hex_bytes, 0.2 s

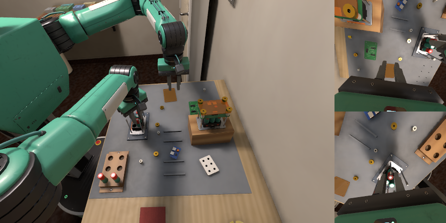R -157 502 410, 0 100 0, -69 -1 -73, 23. L 1 423 505, -1 100 0, -100 -1 -2, 23. Base. Camera 592, -5 75 66, 100 7 0

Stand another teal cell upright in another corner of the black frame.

80C81969B800800800CA9800800800800800800CA9800800800
